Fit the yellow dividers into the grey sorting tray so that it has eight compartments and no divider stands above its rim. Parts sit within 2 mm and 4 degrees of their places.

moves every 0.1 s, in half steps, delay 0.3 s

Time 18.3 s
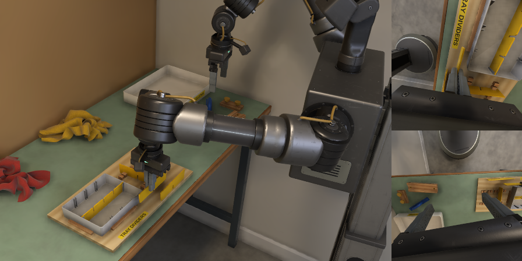C534 R528675589500600500464500407110e576574621 L477730519500600500414500552002e485634464

L447502470500436500500
L443500469500432500500
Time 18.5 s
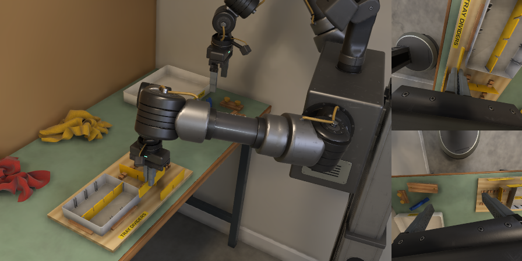C534 R529675589500600500464500407110e576575621 L476726518500600500411500546002e485632463

L443500469500430500500e499508488
L443500469500430500500
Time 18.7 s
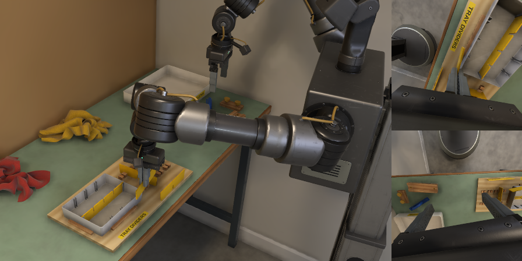C534 R529675589500600500464500407110e576574621 L472726515500600500404500529002e485633461

L443500469500430502500
L443502467500430500500
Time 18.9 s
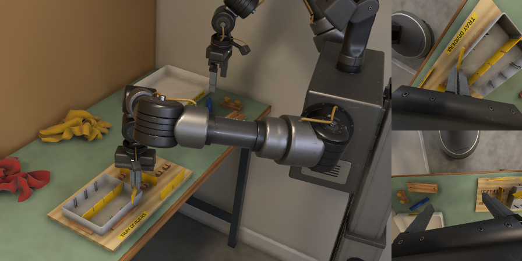C534 R528675589500600500464500407110e576574621 L466726512500600500400500505002e485634459

L443506467500430500500e500504504
L443512467500430500500e499504512
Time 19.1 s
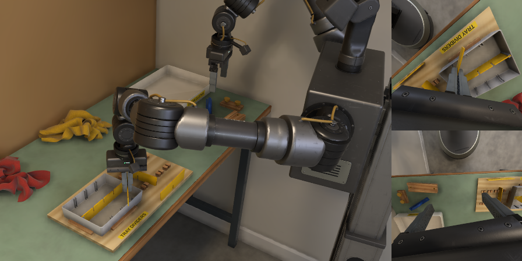C534 R529675589500600500464500407110e576574621 L460726509500600500402500480002e485635458

L447512472500436502500e498510514
L454516477500444502500
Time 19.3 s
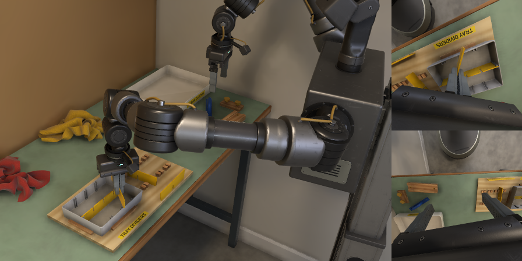C534 R529675589500600500464500407110e576574621 L454726506500600500410500456002e485637458

L470514482500462502500
L483508490500478500500
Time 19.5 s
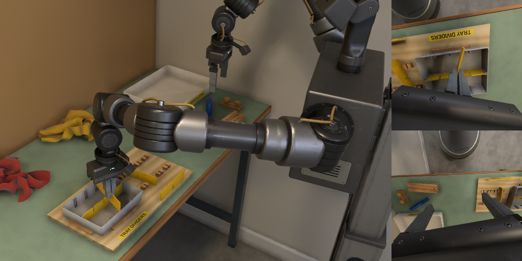C534 R529675589500600500464500407110e576575621 L448727502501600500424501435002e485637459

L493502495
hold
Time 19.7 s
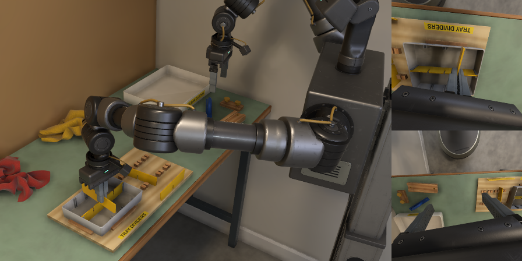C534 R529676589500600500464500407110e577575621 L443729500500600500439500420002e485639460

hold
hold
